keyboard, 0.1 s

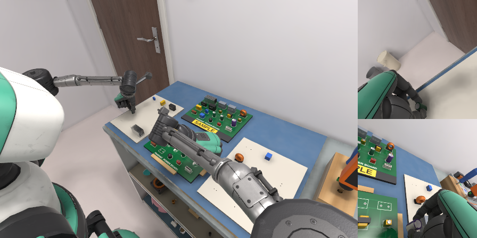R 49 472 360, 11 99 2, 94 -11 31, 5, tips 15 33 124, 16 62 125, 7 45 63, -10 42 56, -22 42 51. L -283 508 698, 1 100 0, 72 -1 -69, 1, tips 15 -36 125, 16 -59 126, 7 -44 68, -10 -40 60, -21 -40 55. Base. Camera 551, -6 64 76, 100 10 0

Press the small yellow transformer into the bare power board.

R> a9 f8 w3 e3 l1 x5 L> x1
